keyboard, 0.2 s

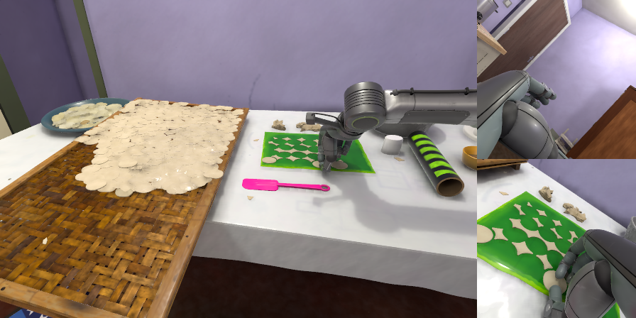R 224 411 645, -9 100 2, 13 -1 99, 4, tips 21 40 128, 22 71 129, 7 52 89, -12 48 79, -25 46 71. L -169 198 -327, -77 2 64, 62 26 74, 114, tips 18 13 147, 25 -124 148, 5 -124 149, -15 -125 145, -33 -123 122. Camera 412, -1 51 86, 100 1 0

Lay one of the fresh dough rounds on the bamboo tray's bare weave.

R> a1 f2
